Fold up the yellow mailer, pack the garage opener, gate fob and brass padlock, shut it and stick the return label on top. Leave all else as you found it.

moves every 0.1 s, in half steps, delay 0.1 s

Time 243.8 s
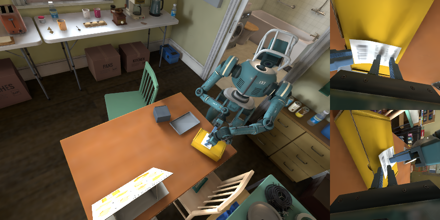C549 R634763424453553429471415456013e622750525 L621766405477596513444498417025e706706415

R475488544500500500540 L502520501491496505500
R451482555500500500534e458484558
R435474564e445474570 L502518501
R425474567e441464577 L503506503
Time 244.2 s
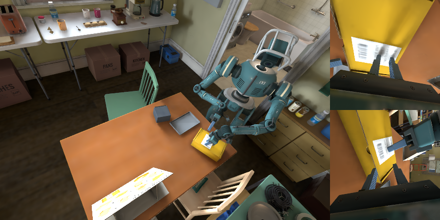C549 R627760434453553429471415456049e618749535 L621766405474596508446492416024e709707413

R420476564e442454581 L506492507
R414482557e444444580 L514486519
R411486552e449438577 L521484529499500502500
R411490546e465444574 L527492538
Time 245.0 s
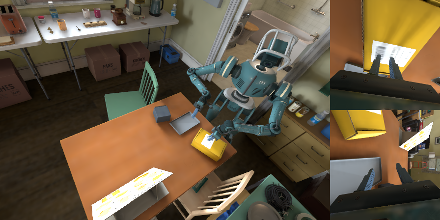C549 R595754455453553429471415456060e600730565 L628765415473596507446491416025e717708409

L501526502
L500520500
L500520500499500498500
hold
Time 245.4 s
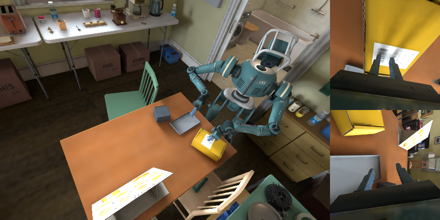C549 R593753456453553429471415456060e599727567 L629767416473596508446492416025e718709409

R498502499
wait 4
R497502497
R497504497
hold
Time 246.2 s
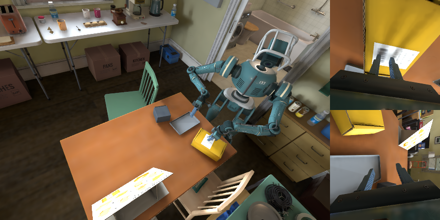C549 R593754456453553429471415456060e599727567 L629767416474596507446492416025e718709409

hold
hold
L500500500
L502478499500500500540e506484492
L513448494499500498540e512468484
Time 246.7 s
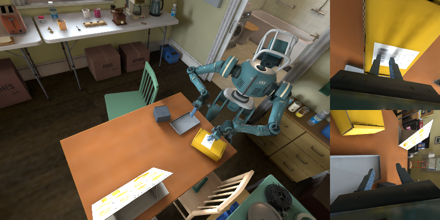C549 R593754456453553429471415456060e599727567 L629767416474596508446492416024e718709409

L532432487497500497540e523462477
L561444474495500491540e544466471
L588464465496500487536
L603474459498500484500
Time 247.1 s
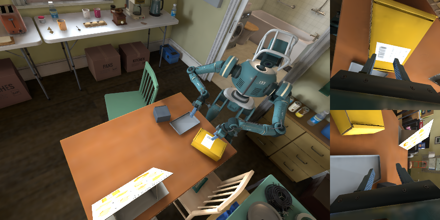C549 R593754456453553429471415456060e599727567 L635756413477597506446492416053e723702404

L605476460498502484500
L605476460495502483500
L605476460495502483500
R500500500 L601476461496500485500
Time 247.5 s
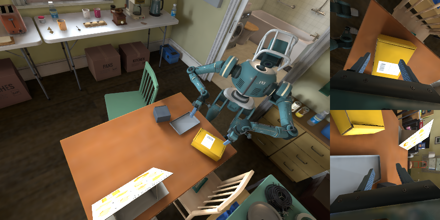C549 R593754456453553429471415456060e599727567 L657750405488599503445496417080e738698399

L594478463496500485500e564474492
L575482473499500488500e551476496
L551488482499502490500
L526494490
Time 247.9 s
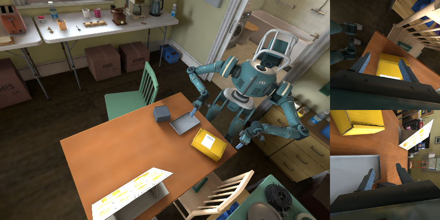C549 R593754456453553429471415456060e599727567 L676746398498600500445499417080e752693397

L510500497499500498500
hold
hold
hold
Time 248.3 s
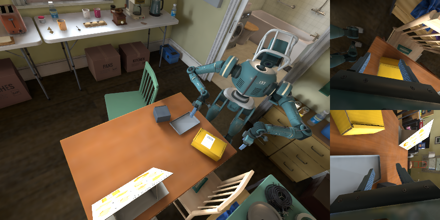C549 R593754456453553429471415456060e599727567 L680745396500600500444500417080e755693397

hold
hold
hold
hold
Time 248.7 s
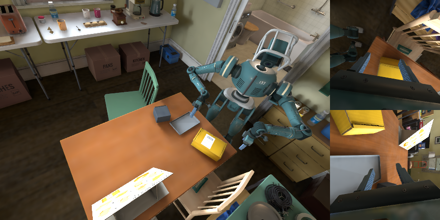C549 R593754456453553429471415456060e599727567 L680745396500600500445500417080e755693397

hold
hold
hold
hold
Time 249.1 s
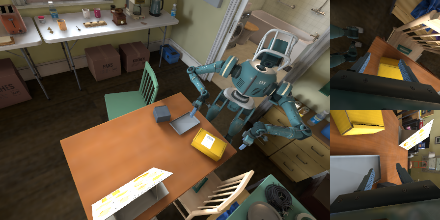C549 R593754456453553429471415456060e599727567 L680745396500600500445500417080e754693397

done
